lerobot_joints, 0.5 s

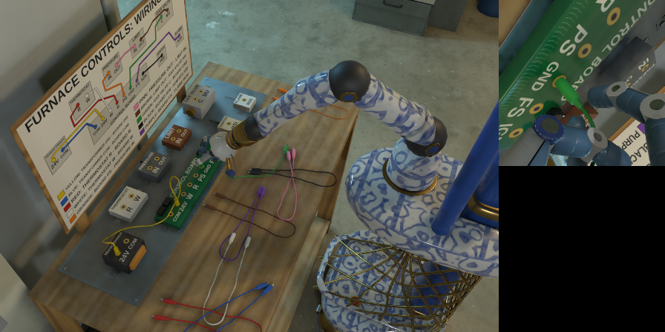R joints -36 43 -22 104 -31 -10 44, 666 189 904, 68 15 -72, 69 20 69, 26, tips 0 28 101, 17 4 143, -17 3 142. Torso joints 538. Base. Camera 127 1029 2071, 26 -58 -77, -91 -41 1
{"j1.pos": -35.9, "j2.pos": 42.8, "j3.pos": -21.6, "j4.pos": 104.4, "j5.pos": -31.1, "j6.pos": -10.2, "j7.pos": 43.5, "grip.pos": 18, "thumb_x.pos": 0.0, "thumb_y.pos": 28.3, "thumb_z.pos": 101.3, "index_x.pos": 17.1, "index_y.pos": 4.4, "index_z.pos": 142.6, "middle_x.pos": -16.7, "middle_y.pos": 3.4, "middle_z.pos": 142.1, "t1.pos": 537.7, "forward.pos": 0.0, "left.pos": 0.0, "turn_left.pos": 0.0}

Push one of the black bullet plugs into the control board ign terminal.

{"j1.pos": -35.9, "j2.pos": 42.8, "j3.pos": -21.6, "j4.pos": 104.5, "j5.pos": -31.1, "j6.pos": -10.3, "j7.pos": 43.5, "grip.pos": 16, "thumb_x.pos": 0.0, "thumb_y.pos": 28.3, "thumb_z.pos": 102.2, "index_x.pos": 14.2, "index_y.pos": 7.4, "index_z.pos": 146.9, "middle_x.pos": -13.3, "middle_y.pos": 7.0, "middle_z.pos": 146.0, "t1.pos": 537.6, "forward.pos": 0.0, "left.pos": 0.0, "turn_left.pos": 0.0}
